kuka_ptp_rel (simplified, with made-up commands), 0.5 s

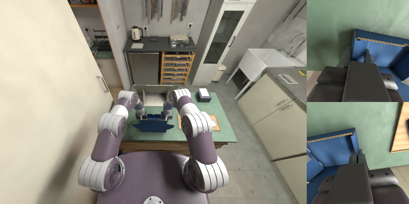R joints -10 63 24 71 1 24 11, 478 -112 927, -4 0 -100, -3 -100 0, 9. L joints -10 73 14 70 13 25 -3, 492 93 907, -5 -9 -99, -1 -100 9, 42. Torso joints 924. Base. Head 0 52. Camera 18 -1 1793, 62 0 -79, 0 -100 0

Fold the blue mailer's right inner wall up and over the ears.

R: PTP_REL {A1 0.01, A2 0.39, A3 -0.27, A4 -0.47, A5 -0.01, A6 0.45, A7 0.00}
R: GRIP(0.3)
L: PTP_REL {A1 1.78, A2 1.92, A3 0.17, A4 -1.87, A5 3.01, A6 -0.10, A7 -4.51}
L: GRIP(0.0)
